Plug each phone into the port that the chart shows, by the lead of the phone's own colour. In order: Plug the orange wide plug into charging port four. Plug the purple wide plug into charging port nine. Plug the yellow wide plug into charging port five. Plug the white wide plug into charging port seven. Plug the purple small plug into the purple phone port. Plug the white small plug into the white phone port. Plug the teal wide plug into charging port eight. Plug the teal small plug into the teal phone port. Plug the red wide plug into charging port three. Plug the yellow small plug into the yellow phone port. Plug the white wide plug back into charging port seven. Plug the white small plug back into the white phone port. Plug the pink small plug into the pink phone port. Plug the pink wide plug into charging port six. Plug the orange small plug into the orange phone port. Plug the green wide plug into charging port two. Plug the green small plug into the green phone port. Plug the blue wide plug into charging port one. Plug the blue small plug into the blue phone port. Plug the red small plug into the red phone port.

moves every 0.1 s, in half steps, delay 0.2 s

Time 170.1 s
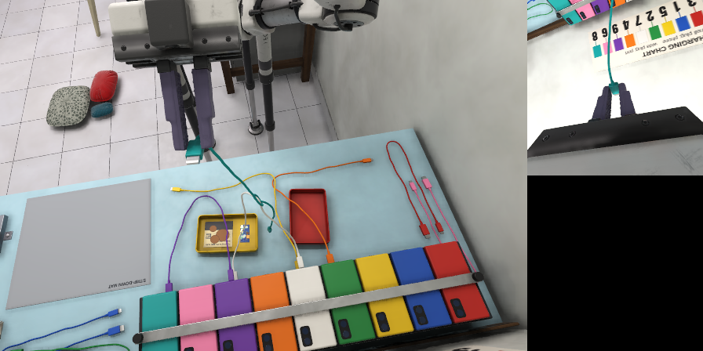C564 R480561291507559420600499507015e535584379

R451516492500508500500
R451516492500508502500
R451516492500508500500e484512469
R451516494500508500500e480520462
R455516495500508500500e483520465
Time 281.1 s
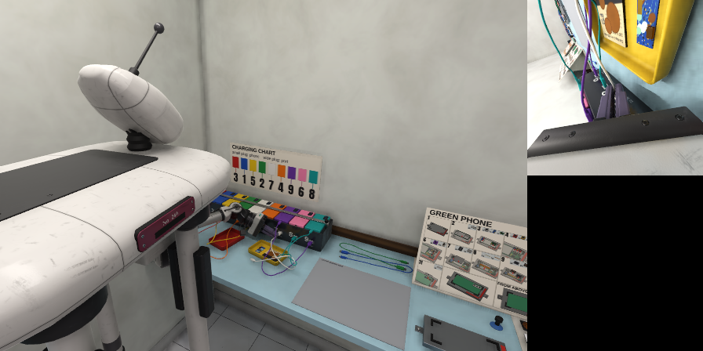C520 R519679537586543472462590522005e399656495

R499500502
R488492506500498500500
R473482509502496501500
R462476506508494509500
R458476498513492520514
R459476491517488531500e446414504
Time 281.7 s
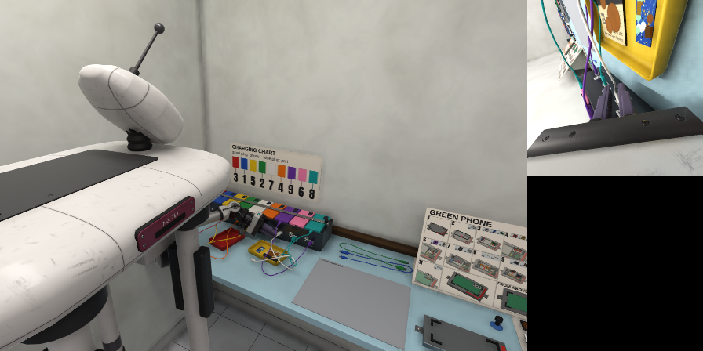C520 R516678538586543473462590521013e397655494

R458476486521486539500e447386507
R457474484523484543500e458372508
R457476484522482544500e472366507
R459480478522478544500
R463484469519472545500
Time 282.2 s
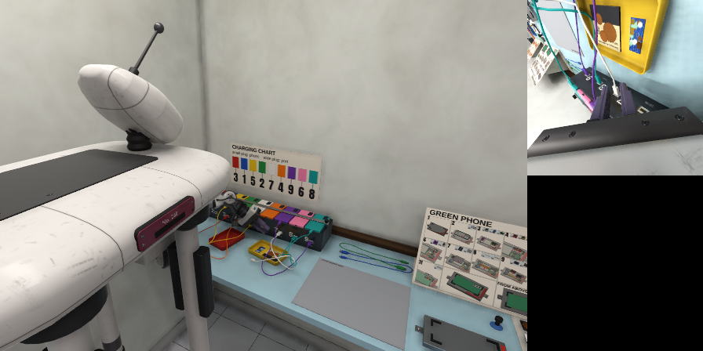C520 R505671536573568491436572529025e385632495

R470490457516464542500
R474496445511458541500
R476502439508452542500
R475504438506450542500e575432524
R477508437504448541500e583472536
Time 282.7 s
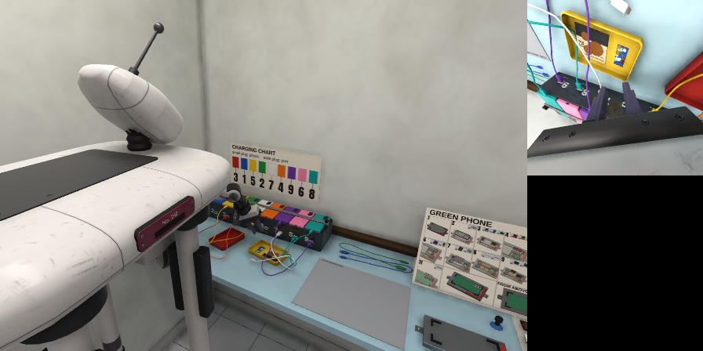C520 R496668527540590520408537515027e386598495

R481512435501448538500e589504545
R490530434497452530500
R497548435496456522500
R501550446495464514500
R503540460496476509500
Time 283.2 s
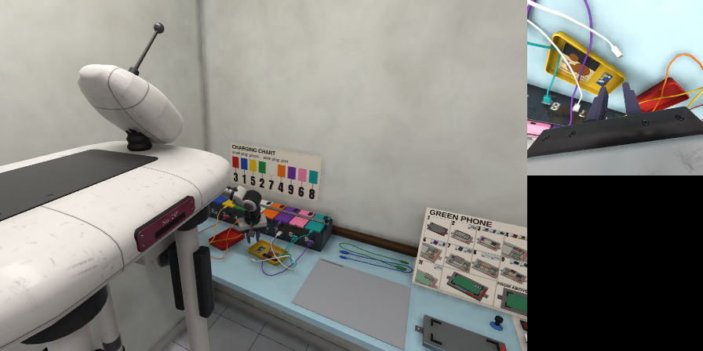C520 R491672509494595531405504470027e411591506

R501524478496486505500
R502510491
hold
hold
hold
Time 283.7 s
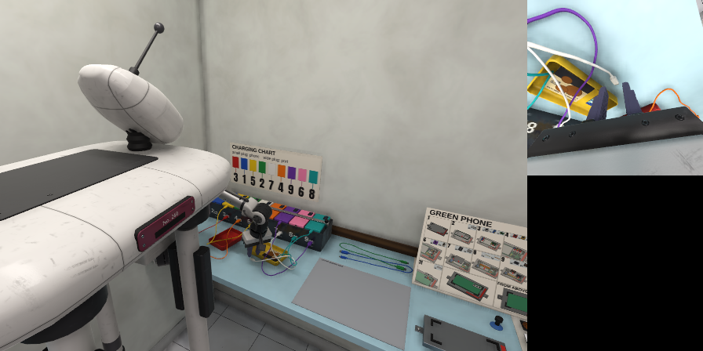C520 R492679502484595528411498455027e418594509

R498512503495500496503
R497524508494498495500
R496532509492498494500
R498532506492498494500e483518499
R498528503495498496497e492516501
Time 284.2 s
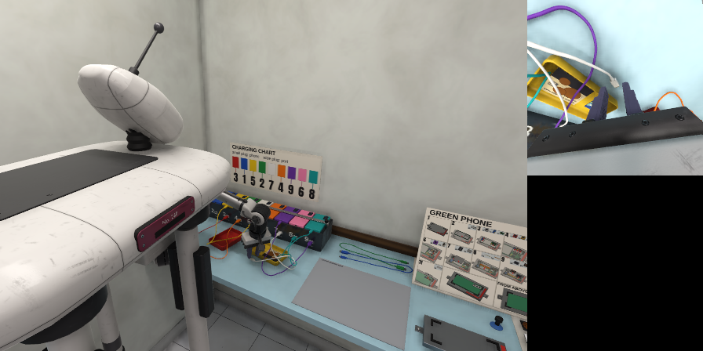C520 R491682503486596524411499454027e416597509

R499522502e500512503
R500514500
R500506500500500500506
hold
R500500500500500500474
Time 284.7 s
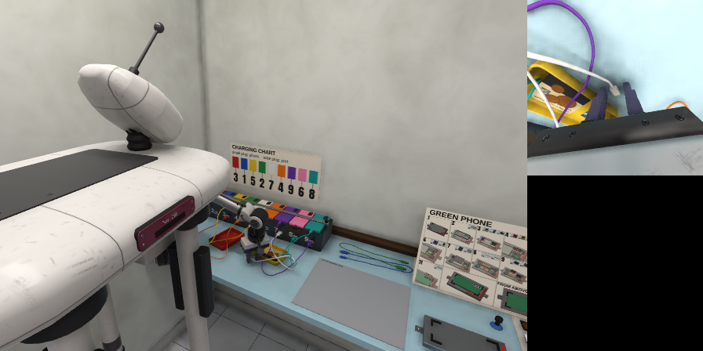C520 R491688504488597521411499454026e414601509

R500500500
hold
hold
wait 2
R501480498
R501456498502502501500
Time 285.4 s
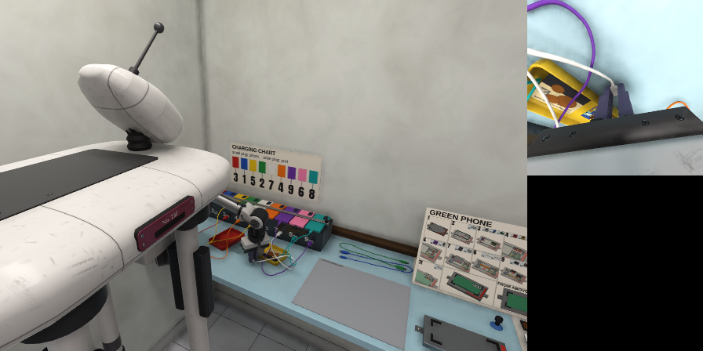C520 R491687504488597521411499454011e415601509

R498430506506508502500
R495416516512516504500e489440481
R492412537515526507500e480440477
R491416554515536507500e459478481
R490422573513542503500e446498479
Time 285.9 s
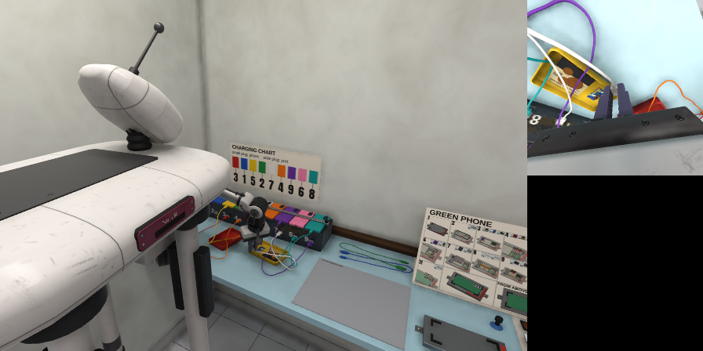C520 R490670507488595529407500464011e412590506

R488432579512546501500e442492473
R486446580512546501500e446488471
R489464577513544500500e447498474
R488484574511540499500
R486498570508536499500
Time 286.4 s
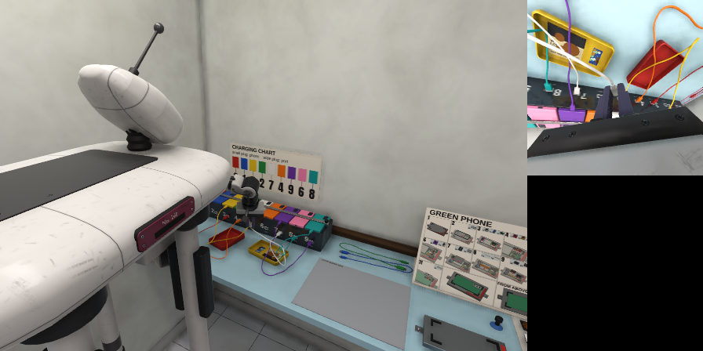C520 R487655524498592540400499498011e400588500

R486510567508534499500
R487516566508534499500
R487518566507534498500e467528487
R489520564507532498500e473526489
R494526564507528498500e484534498
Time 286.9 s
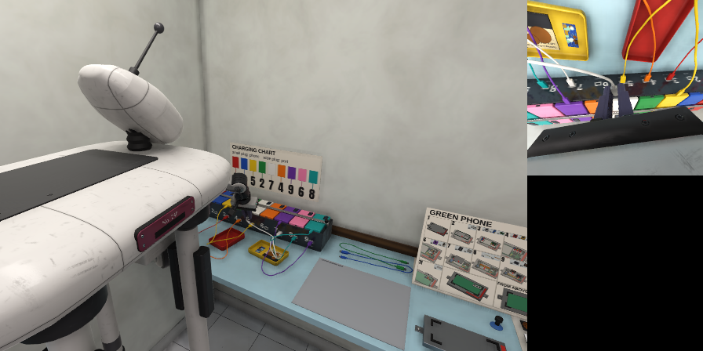C520 R484656542513589544405499530011e389594496

R503534562504522498500e501534508
R509528554501514498500
R514516541500506500500
R511504521
hold
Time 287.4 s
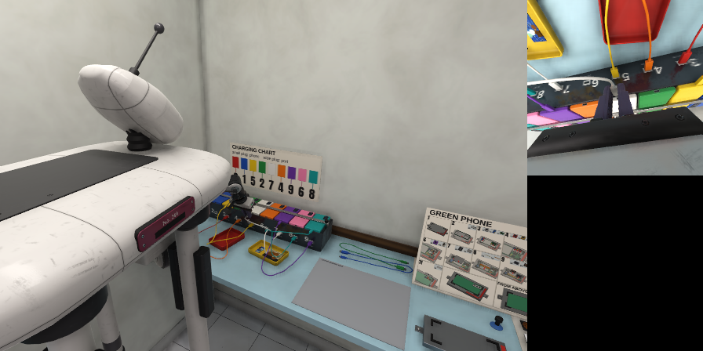C520 R484663558523588543413499549011e388602498

R500500500
hold
hold
R502502504
R504502511502500501500
R506502512
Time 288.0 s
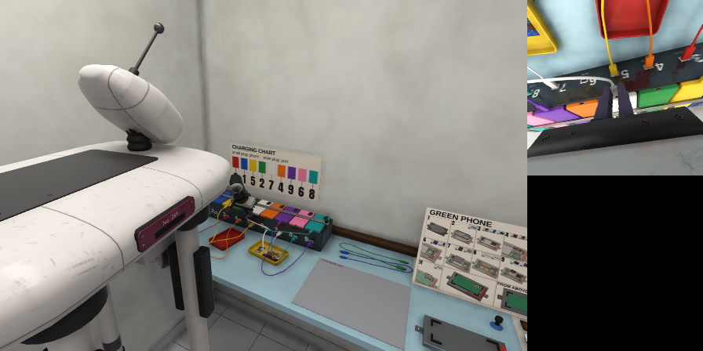C520 R485663559522588543412499548011e389603498

R506500512
R507500510
R509500512
R509500514
R511500519
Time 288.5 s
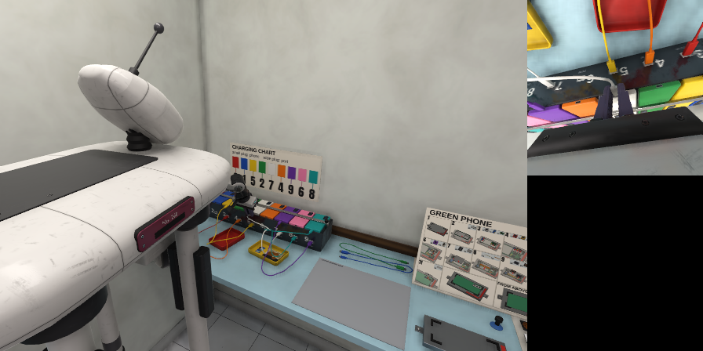C520 R486663562521588543412498548011e391603500

R511500519
hold
R500498503
R496498495
hold
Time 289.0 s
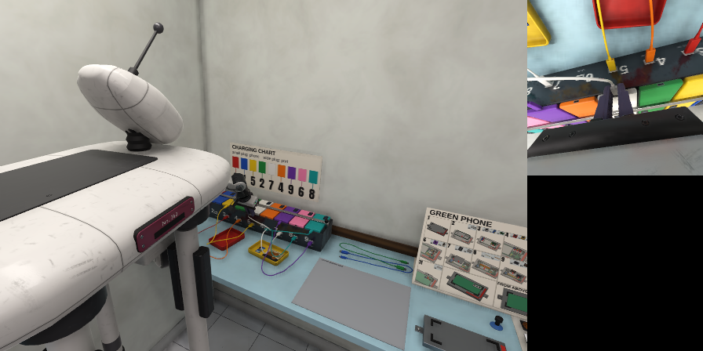C520 R487664563521588543412498548011e392604500

hold
hold
R502498501
R504498508e508494503
R506500509
hold
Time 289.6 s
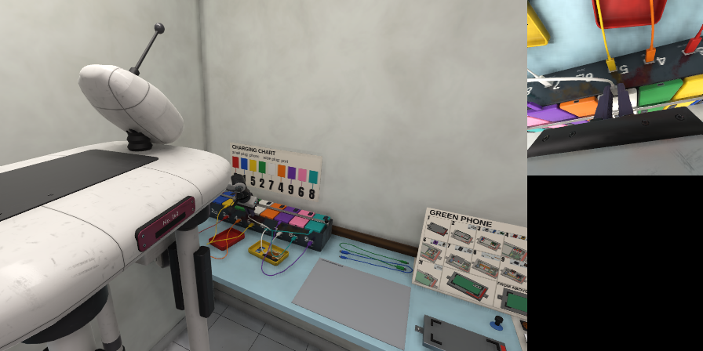C520 R487664563522587544412498548011e392604500

hold
R504500508
R502500504
R500500503
hold
hold
